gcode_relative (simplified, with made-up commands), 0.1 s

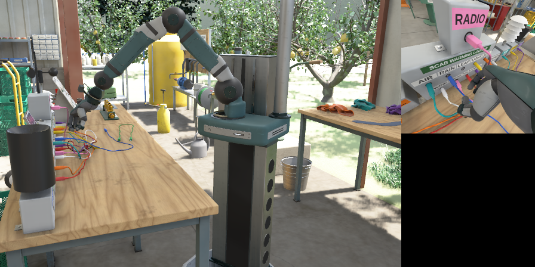R 454 -464 125, 43 20 -88, -4 -97 -24, 11, tips 18 29 107, 17 65 108, 6 44 74. Base. Camera 1286 722 482, -79 -55 -25, -57 82 1

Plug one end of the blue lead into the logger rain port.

G91 G1 X0.6 Y-1.0 Z-1.3 A1.3 B-1.7 C-3.5 S10.8
